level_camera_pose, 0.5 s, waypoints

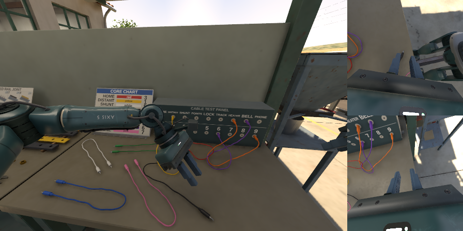R 462 230 274, 7 81 59, 99 0 -12, 26. L 60 305 237, 57 77 -30, -49 2 -87, 25. Base. Camera 465, 0 43 90, 100 0 0
R615558319507581559599500488026 L515576309557577470451502413025 B500500500

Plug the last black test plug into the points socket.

L515602314551576460439499421025
